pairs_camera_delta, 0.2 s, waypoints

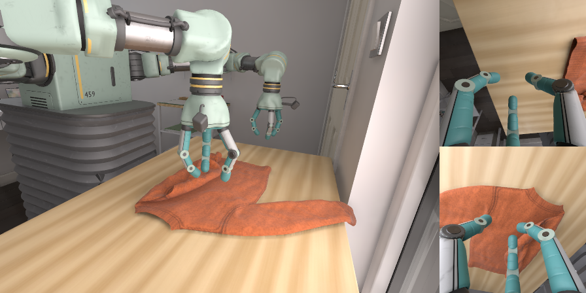R -32 45 456, -4 95 32, -85 -20 49, 38, tips 0 -49 147, 14 8 148, -14 8 148. L 173 -49 827, -5 95 32, -3 32 -95, 50, tips 0 33 147, 29 -17 146, -29 -16 146. Base. Camera 1050, 5 -95 -32

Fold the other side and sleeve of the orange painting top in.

R: position x=+0 y=+0 z=+0 grip=-9 thumb thumb_x=+0 thumb_y=+0 thumb_z=+1 index index_x=-6 index_y=-3 index_z=-2 middle middle_x=+6 middle_y=-4 middle_z=-2 | L: position x=+0 y=+0 z=+0 grip=+1 index index_x=+0 index_y=+0 index_z=+0 middle middle_x=+0 middle_y=+0 middle_z=+0 | base forward=+0 left=+0 turn_left=+0.0
